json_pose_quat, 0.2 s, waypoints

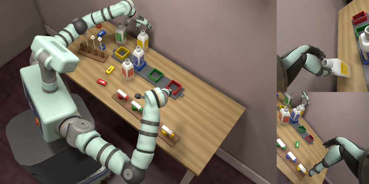R 471 -302 330, 0 0 -100, 91 42 0, 81, tips 13 -10 103, 18 89 104, 3 90 105. L 700 233 176, 0 0 -100, -87 50 0, 38, tips 12 -14 104, 20 -65 105, 5 -65 105. Base. Camera 75 -755 1385, 27 45 -85, 86 -51 0
{"right": {"position": [0.471, -0.302, 0.330], "rotation": [0.001, 0.539, 0.842, -0.001], "gripper": 0.081, "thumb": [0.013, -0.010, 0.103], "index": [0.018, 0.089, 0.104], "middle": [0.003, 0.090, 0.105]}, "left": {"position": [0.700, 0.233, 0.176], "rotation": [0.001, -0.500, 0.866, -0.001], "gripper": 0.038, "thumb": [0.012, -0.014, 0.104], "index": [0.020, -0.065, 0.105], "middle": [0.005, -0.065, 0.105]}, "base": [0.000, 0.000, 0.000]}

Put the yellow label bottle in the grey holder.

{"right": {"position": [0.471, -0.301, 0.331]}, "left": {"position": [0.700, 0.233, 0.166], "rotation": [0.001, -0.501, 0.866, -0.001], "gripper": 0.032, "thumb": [0.013, -0.021, 0.103], "index": [0.020, -0.062, 0.105], "middle": [0.005, -0.063, 0.104]}}
